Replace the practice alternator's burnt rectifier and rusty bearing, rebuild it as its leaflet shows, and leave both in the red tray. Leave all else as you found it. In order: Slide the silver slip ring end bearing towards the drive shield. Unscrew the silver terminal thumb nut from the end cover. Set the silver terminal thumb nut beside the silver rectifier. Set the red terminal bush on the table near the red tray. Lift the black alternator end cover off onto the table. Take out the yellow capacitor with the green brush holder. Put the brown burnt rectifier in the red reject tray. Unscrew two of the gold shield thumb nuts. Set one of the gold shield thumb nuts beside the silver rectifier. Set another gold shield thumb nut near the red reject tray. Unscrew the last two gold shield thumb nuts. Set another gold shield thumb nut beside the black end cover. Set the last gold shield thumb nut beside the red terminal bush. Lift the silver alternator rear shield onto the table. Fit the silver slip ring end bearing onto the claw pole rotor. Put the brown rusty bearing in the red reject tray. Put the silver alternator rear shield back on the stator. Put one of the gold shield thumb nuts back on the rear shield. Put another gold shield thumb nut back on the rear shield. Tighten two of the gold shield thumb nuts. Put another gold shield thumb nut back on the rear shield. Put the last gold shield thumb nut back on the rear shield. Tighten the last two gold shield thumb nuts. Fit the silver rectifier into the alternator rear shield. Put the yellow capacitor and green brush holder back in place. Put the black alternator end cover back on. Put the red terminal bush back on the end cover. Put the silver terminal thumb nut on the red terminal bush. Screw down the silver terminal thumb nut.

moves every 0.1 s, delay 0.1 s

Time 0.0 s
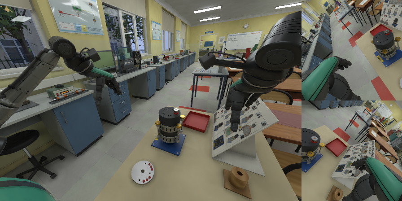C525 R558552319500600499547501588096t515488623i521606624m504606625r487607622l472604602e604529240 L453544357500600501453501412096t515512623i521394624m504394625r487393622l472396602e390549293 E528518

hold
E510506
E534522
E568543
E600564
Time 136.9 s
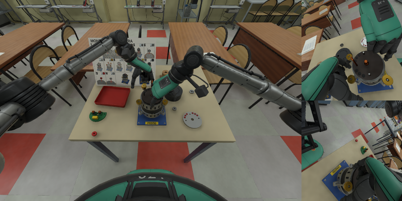C551 R512596320513598517404517477059t514497625i515597626m506544575r490540566l479539560e600558281 L489594348490596476405483473058t515503625i515403626m507457574r490460566l478461560e417557294 E500548

hold
R500500501 L499501499
R500501502 L499501498
R499501502 L500501497
R500501503 L501501497
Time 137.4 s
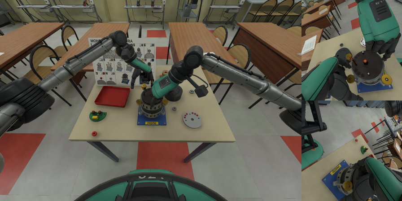C551 R512596321513598518404517477059t514497625i515597626m506544575r490540566l479539560e600559281 L489594348490596476405483473058t515503625i515403626m507457574r490460566l478461560e416557293 E500548

R500500504 L500501496
R500500504i500500499 L500500496
R500501505 L500500496
R500501505 L500500496
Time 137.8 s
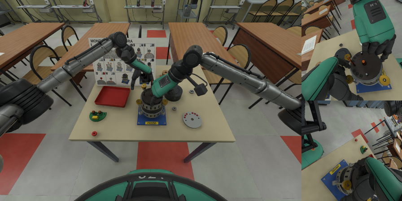C551 R512596322513598517404516476059t514497625i516598625m506544575r490540566l479539560e600559282 L489594346490596476405483473058t515503625i514402625m507457574r490460566l478461560e415557293 E500548

Ri498498500
Li503502501
hold
R501500502i496497501 L501499498499501500500i504503501
R501499502 L501498498i505504501
R501498502i496496501 L501497498
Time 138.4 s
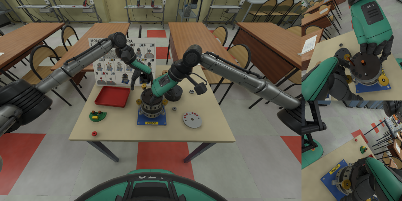C551 R512596323512598517404516476059t514497625i517599625m506544575r490540566l479539560e599559282 L489594346490596476405483472059t515503625i513401625m507457574r490460566l478461560e415557292 E500548

R500498502 Li505505501
R500497502i496495500 L501497498i505505501
R501496502503501500500i495495500 L500496498498501500500
R501495501504501500500 L500495498496501500500i505505501
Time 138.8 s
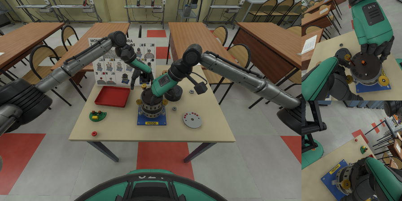C551 R512596323513598517404517476059t514497625i516598626m506544575r490540566l479539560e599558282 L489594346490596476405483472059t515503625i514402625m507457574r490460566l478461560e415557292 E500548

R501494501505502500500 L501495498495502500500
R500492501506502500500 L501494498494502500500
R501491502505501500500i496495500 L501492498495502500500i505505502
R501490502504501500500 L501491498496502500500i505506502
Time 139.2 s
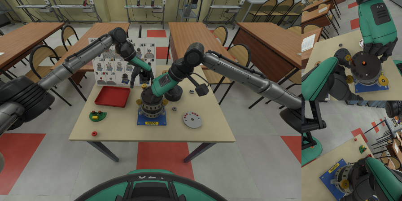C551 R512593322513596523405518477059t514497625i515598625m506544575r490540566l479539560e600558282 L489591346490595470406481473059t515503625i514402624m507457574r490460566l478461560e417556294 E500548

R501489501505502500500 L501490498495502500500
R501489501506502500500 L501489499494502500500i505507502
R501492502505502500500i495495500
L501497497498501499500i505507502
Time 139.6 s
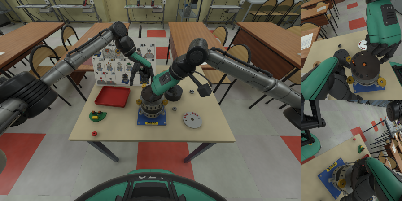C551 R512590322513595529405520478059t514497625i515597625m506544575r490540566l479539560e601556281 L489587346489593464406479474058t515503625i515402625m507457574r490460566l478461560e420554296 E500548

Li505506502
L500500497499502500500
hold
Ri495495501
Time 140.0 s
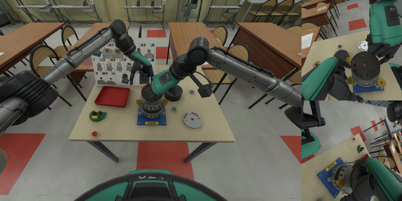C551 R512589322513594530405520478059t514497625i515597625m506544575r490540566l479539560e601556281 L489587347490592463406480474058t515503625i515403626m507457574r490460566l478461560e420554296 E500548

L501499496
R501498503501502501500
R501495502500503503500 L502495497498504502500
R500492502500505505500 L503491498498505505500
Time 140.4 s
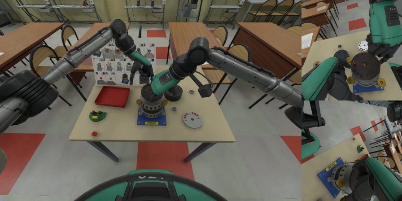C551 R512589322513595530405520478059t514497625i515597626m506544575r490540566l479539560e601556281 L489587347490592463406479474058t515503625i515403626m507457574r490460566l478461560e420553296 E500548

R501488503 L503487498498504504500i506506501
R501485503501503502500 L502484497
R500482503 L501483496
R500482503i496496500e500490504 L500483496
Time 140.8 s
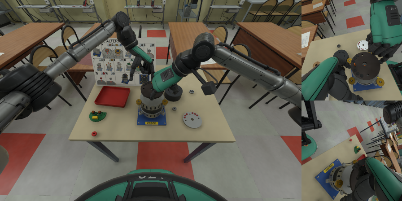C551 R512585322509595528403515480058t514497625i515596626m506544575r490540566l479539560e602555281 L489582347485591461406474477058t515503625i515403625m507457574r490460566l478461560e423550298 E500548

R501482503i496496499 L500483497
R501482503 L500483497
R501482504 L501483497
R501484503 L501484496i504506502
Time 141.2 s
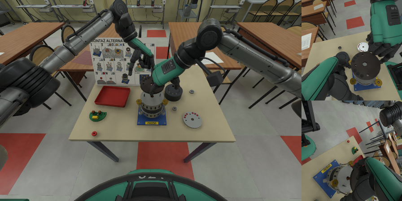C551 R512577321509595529403515480058t514497625i515597625m506544575r490540566l479539560e602552282 L489574347485591461406475477058t515503625i516403625m507457574r490460566l478461560e424547299 E500548

R501489503 L500490496
hold
hold
L501499497i504506501
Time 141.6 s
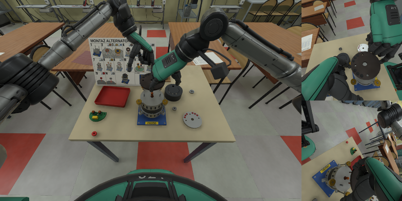C551 R512573322509595529403515480059t514497625i515597625m506544575r490540566l479539560e602550283 L489570347485591461406475477058t515503625i516403626m507457574r490460566l478461560e425545299 E500548

B500501500
Ri496495501 B502508500
B504521500
B507535500
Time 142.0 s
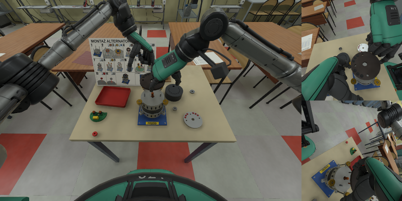C551 R512573322509595529403515480059t514497625i515597625m506544575r490540566l479539560e601550284 L489570347484591462406474477058t515503625i515403625m507457574r490460566l478461560e424545299 E500548

Ri495495501 Li504506501 B509547501
B511554501
B511556500
B511554500
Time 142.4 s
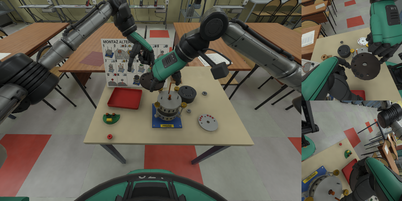C551 R512573322509595529403515480059t514497625i515597626m506544575r490540566l479539560e606550283 L489570347485591461406475477058t515503625i515404625m507457574r490460566l478461560e429545299 E500548

Ri496495500 B510548500
B508538501
Ri496496499 B505525501
Li503504502
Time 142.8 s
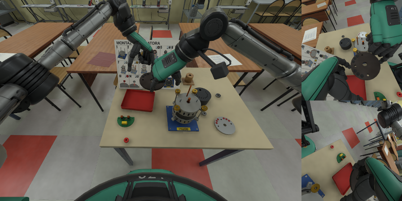C551 R512573322510595529403516480058t514497625i515596626m506544575r490540566l479539560e604550283 L489570347485591461406475477058t515503625i515404625m507457574r490460566l478461560e427545299 E500548

hold
hold
Ri495497500
hold
